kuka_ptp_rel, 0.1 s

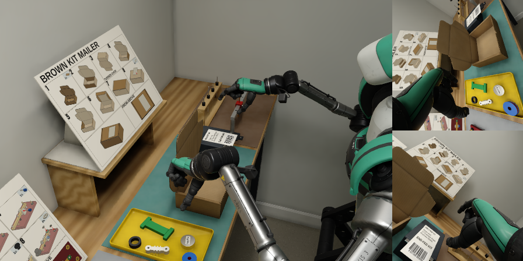R joints 5 41 2 130 32 -50 15, 521 -237 206, 57 13 -81, 79 20 58, 47, tips 15 4 125, 15 89 125, 6 44 74, -10 40 66, -22 39 60. L joints 39 62 -25 120 65 -70 -22, 500 242 202, 34 24 -91, -57 82 0, 48, tips 15 -4 124, 15 -89 125, 6 -44 75, -10 -40 66, -22 -39 59. Torso joints 304. Base. Camera 205 873 871, 31 -77 -56, -93 -38 1

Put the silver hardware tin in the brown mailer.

R: GRIP(47.1)
L: PTP_REL {A1 -0.87, A2 0.39, A3 0.18, A4 -0.18, A5 1.04, A6 1.13, A7 -1.89}
L: GRIP(42.3)
L: SET_thumb({thumb_x 0.1, thumb_y -4.5, thumb_z -0.1})
L: SET_index({index_x 0.0, index_y 5.1, index_z 0.0})
